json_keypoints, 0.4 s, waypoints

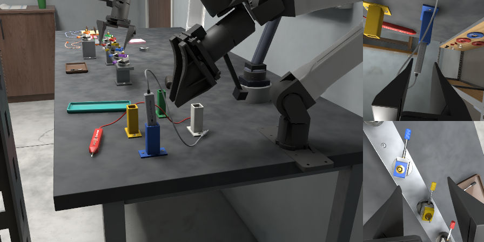R 352 -326 110, 27 25 -93, 94 -26 20, 75. L 304 264 111, 82 2 -57, -1 100 2, 33. Camera 504 932 348, -28 -88 -38, -96 29 1
{"right": {"points": [319.8, -356.2, 221.6, 307.5, -313.0, 100.6, 397.1, -338.2, 119.8]}, "left": {"points": [204.9, 261.9, 179.3, 303.3, 291.0, 111.6, 304.0, 237.9, 110.6]}}

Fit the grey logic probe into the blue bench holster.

{"left": {"points": [164.7, 262.6, 217.5, 264.7, 290.6, 151.7, 265.1, 237.4, 151.2]}}
